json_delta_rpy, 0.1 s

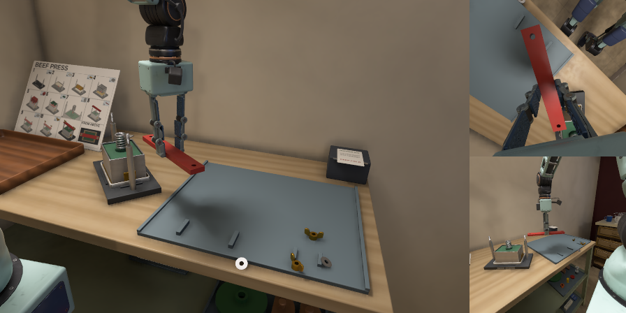R 435 -122 180, 0 -1 -100, -75 66 0, 33. Base. Camera -173 -371 440, 90 15 -40, 18 -98 5

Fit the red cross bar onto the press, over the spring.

{"arm": {"position": {"x": 14.9, "y": 22.5, "z": 11.6}, "rotation": {"roll": 0.0, "pitch": -0.1, "yaw": -2.1}, "grip": 0.18}}
